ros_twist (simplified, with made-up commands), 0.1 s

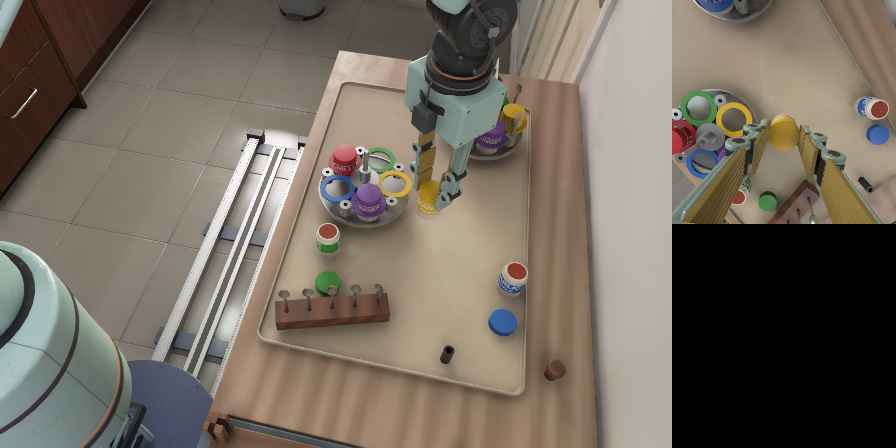R 434 -618 966, 0 -1 -100, -67 -74 1, 44. Camera -180 -590 1684, 57 13 -81, 23 -97 0

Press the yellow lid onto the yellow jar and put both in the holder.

twist: {linear: {x: 0.132, y: 0.161, z: 0.032}, angular: {x: 0.07, y: 0.04, z: -0.10}}
gripper: {position: 0.035}
